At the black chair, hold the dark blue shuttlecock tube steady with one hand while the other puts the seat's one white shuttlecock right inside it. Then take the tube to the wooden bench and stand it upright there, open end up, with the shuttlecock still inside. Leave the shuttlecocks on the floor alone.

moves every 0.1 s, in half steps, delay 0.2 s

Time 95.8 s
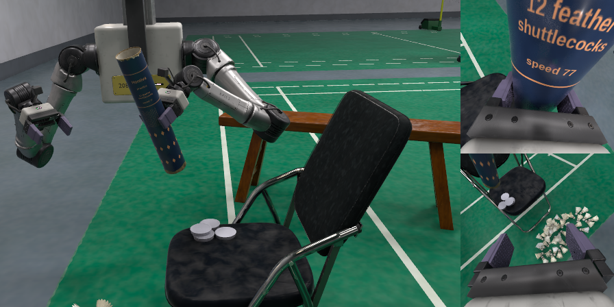C519 R366597581569557456446500416094e315633651 L443583563448553433421500561070e532601620

B500508550
B501509555
B502510560
B502511565
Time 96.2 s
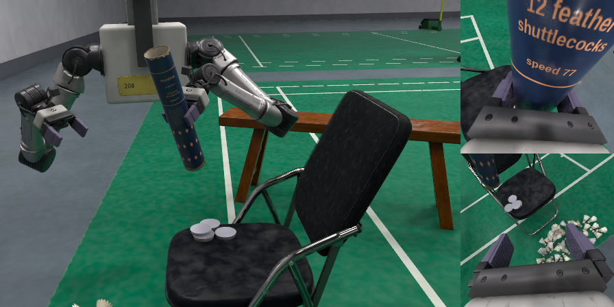C519 R382597575574557465457500410094e323633638 L461582568457553427414500550070e542601636

B503512570
B504512574
B505513577
B506513579
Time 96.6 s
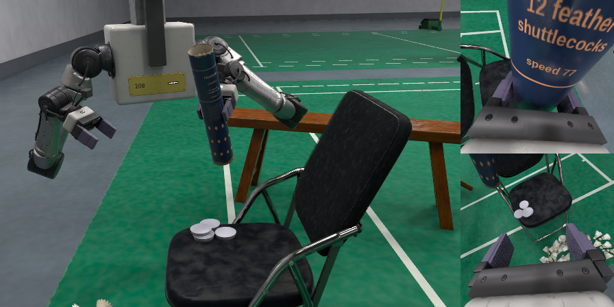C519 R408597570579557480475500403094e338633620 L487583579472553420405500533070e553601661

B507513582
B508513583
B509513584
B510513584
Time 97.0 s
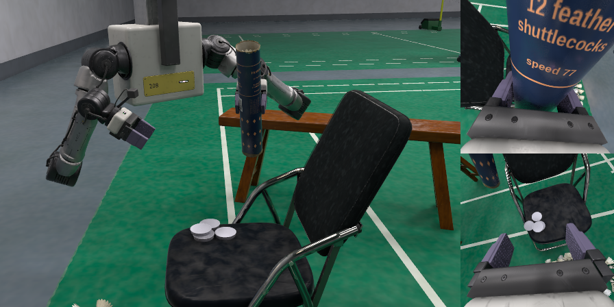C519 R442597570582557499499500400094e361633602 L516583597492553416400500509070e561601693

B511512585
B512511584
B512510582
B512509580
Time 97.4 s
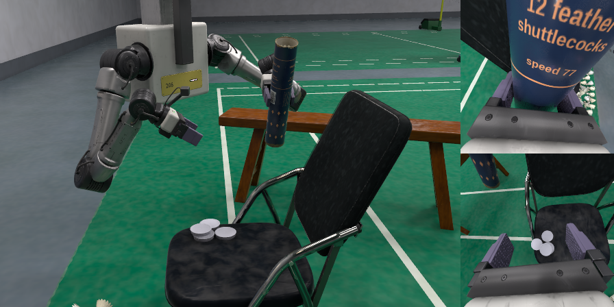C519 R477597577579557520525500403094e391633587 L542583622514553416401500484070e561601726

B512508577
B511507574
B511505570
B510504566
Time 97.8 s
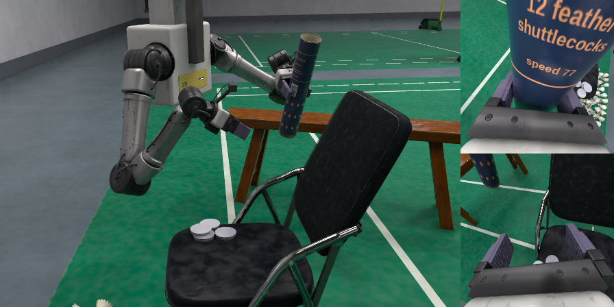C519 R508597590572557539547500412094e422633579 L560583649534553422408500460070e553601755

B509504562
B509503557
B508502551
B507501545
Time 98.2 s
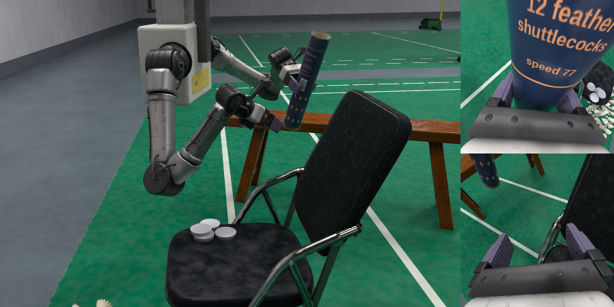C519 R530597605563557553564500423094e448633577 L569583674549553431418500443070e541601776

B505501539
B504501532
B504500525
B503500518
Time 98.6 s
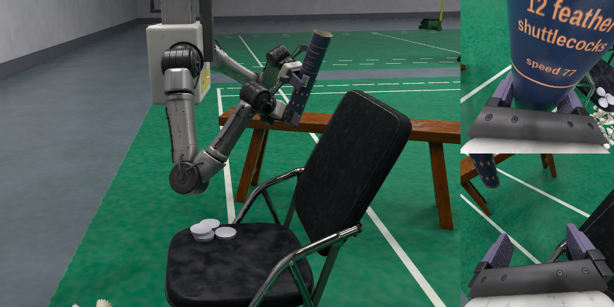C519 R543597617555557561574500433094e466633578 L573582691558553438427500432070e530601788

B502501511
B500500505
hold
hold
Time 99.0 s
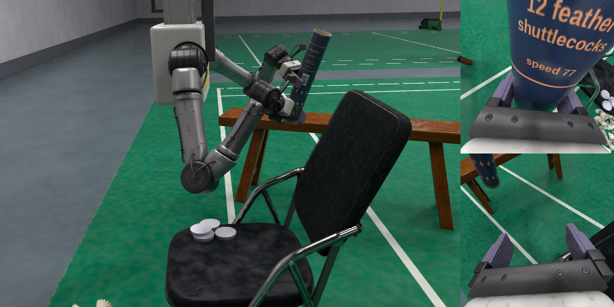C519 R548597623551557564578500437094e473633579 L573583698562553442431500427070e525601792

hold
hold
hold
L503500512500498500500
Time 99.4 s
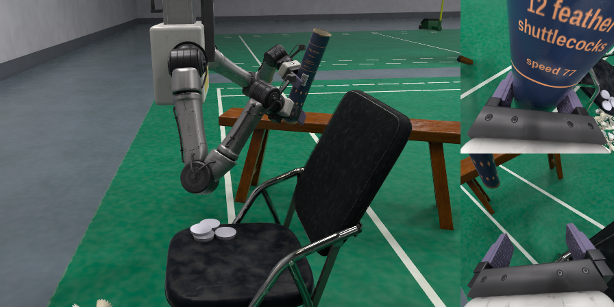C519 R548597623551557564578500438094e473633579 L573583698562553442431500427070e525601792

L506504526499494498500
L513506553500488496500
L518508578499482494500
L524510595498480492500
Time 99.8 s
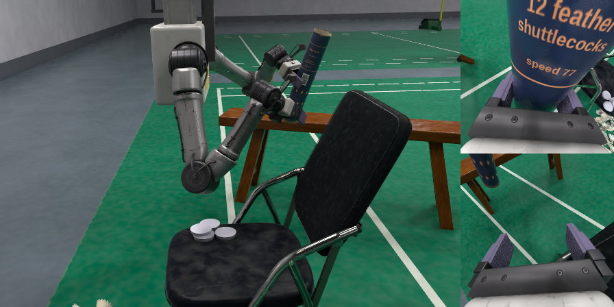C519 R548597623551557564578500438094e474633579 L574583701563552443433500426070e523601794

L527510605499478491500
L528510609499476491500
L527512607498474492500
L527512607498474492500
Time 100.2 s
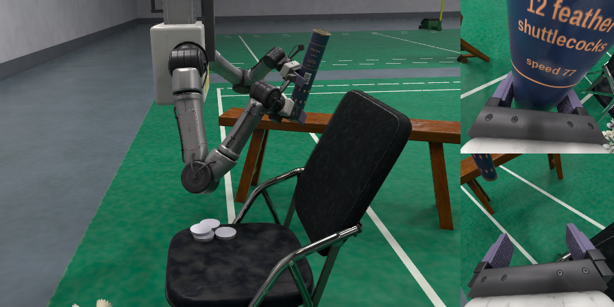C519 R548597623551557564578500438094e473633579 L578585720574548452444503417070e510598807

L528512609499476491500
L526510610499476491500
L526510610498476492500
L527510607498476492500
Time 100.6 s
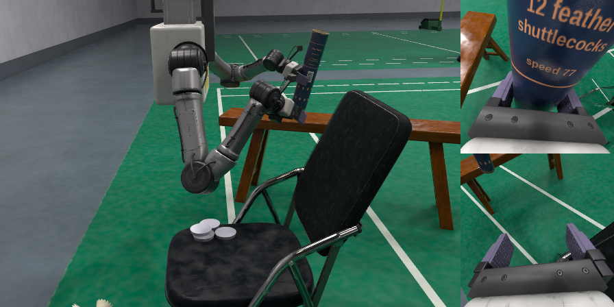C519 R548597623551557564578500438094e473633579 L584588744584543466461505408070e495593819

L527512607499474491500e457470526
L526512610499474491500e461476521
L526512610499476491500
L525512608499476491500
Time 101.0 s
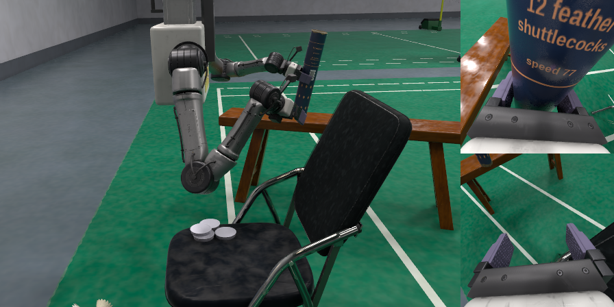C519 R548597623551557564578500438094e473633579 L590590768591537482479505402070e484587826

L525510608498476492500
L525510608498474492500
L524510611499474491500
L523512610498476492500
